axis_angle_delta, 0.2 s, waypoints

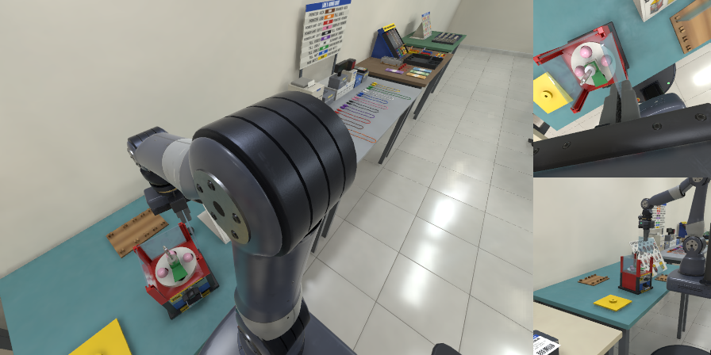R 377 -19 1089, 0 -1 -100, -29 -96 1, 3. Base. Camera -6 92 1560, 47 -54 -70, -75 -66 0

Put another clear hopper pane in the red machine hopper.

position: 0.4 1.2 -0.5; rotation: 0.16 0.00 0.99 3.7; gripper: 0.0
base: 0.0 0.0 0.0
